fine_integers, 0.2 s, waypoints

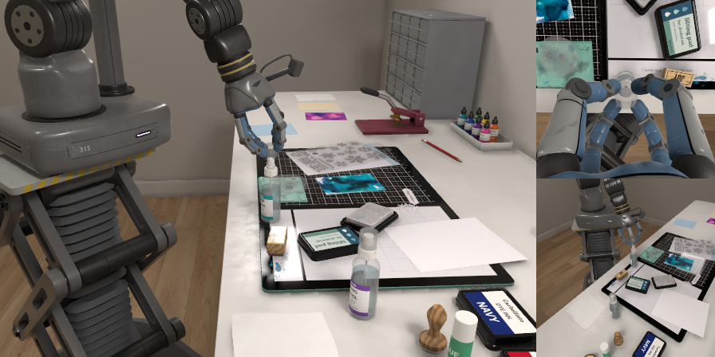R 363 188 146, 26 26 -93, 5 -97 -25, 19, tips 0 -16 122, 16 0 122, 0 17 122, -15 0 122. Camera 889 -380 408, -63 67 -38, 73 68 -1
36299,18769,14606,-28569,-174,-3807,1913,0,-1582,12220,1642,0,12205,0,1671,12216,-1535,0,12189

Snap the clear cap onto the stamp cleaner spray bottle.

36336,18758,12827,-28470,-185,-3929,464,0,-623,11774,308,-100,11576,0,163,11410,-315,-100,11572
